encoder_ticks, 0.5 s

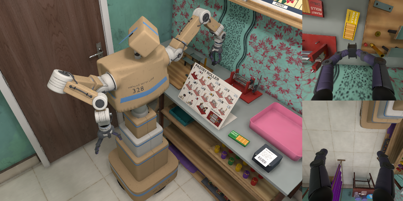R joints -14 134 16 133 -56 27 64, 274 -383 229, 0 0 -100, 0 100 0, 126, tips 0 -74 146, 0 74 147. L joints 5 134 -83 95 -11 39 94, 45 701 177, -1 0 -100, -99 -12 1, 16, tips 0 16 145, 0 -17 146. Torso joints 505. Base. Camera 1074 -679 1345, -58 42 -69, 60 80 -2
1894,3572,2232,3563,1410,2357,2774,126,0,-74,146,0,74,147,2104,3574,1099,3127,1919,2495,3120,16,0,16,145,0,-17,146,505,0,0,2048

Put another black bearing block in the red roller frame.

1896,3571,2231,3565,1409,2357,2775,126,0,-74,146,0,74,147,1840,3468,1401,2776,1868,2706,3134,1,0,-16,126,0,30,114,505,0,0,2048
